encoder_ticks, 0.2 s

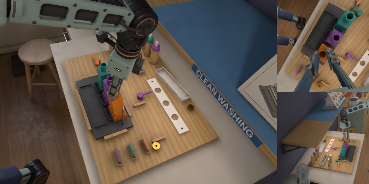R joints 18 25 5 87 7 76 -133, 509 -77 163, -9 18 -98, 89 46 1, 22. Torso joints 307. Base. Camera 250 -398 671, 48 41 -78, 72 -69 8
2257,2329,2109,3038,2129,2911,539,22,307,0,0,2048

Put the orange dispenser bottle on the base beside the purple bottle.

2278,2364,2111,3003,2148,2938,515,16,307,0,0,2048
